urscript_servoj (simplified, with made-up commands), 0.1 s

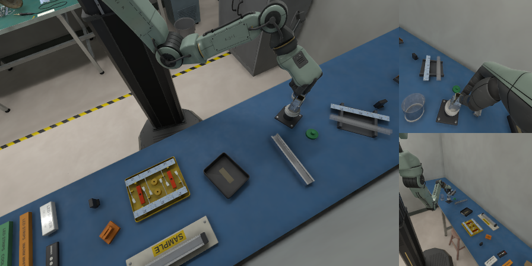R joints -68 22 94 -23 -80 48, 378 582 171, -1 21 -98, 94 34 7, 0, tips 20 48 148, 22 62 150, 8 54 76, -14 52 68. Torso joints 713. Camera 736 188 689, -48 2 -88, 22 97 -9
servoj([-1.1876, 0.3844, 1.6481, -0.3947, -1.4021, 0.8454])
rq_move(255)
set_thumb([0.020, 0.048, 0.148])
set_index([0.022, 0.062, 0.150])
set_middle([0.008, 0.054, 0.076])
set_ring([-0.014, 0.052, 0.068])
set_torso([0.713])

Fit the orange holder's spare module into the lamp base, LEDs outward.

servoj([-1.1852, 0.3878, 1.6339, -0.3943, -1.3910, 0.8479])
set_thumb([0.025, 0.075, 0.136])
set_index([0.027, 0.035, 0.138])
set_middle([0.008, 0.054, 0.075])
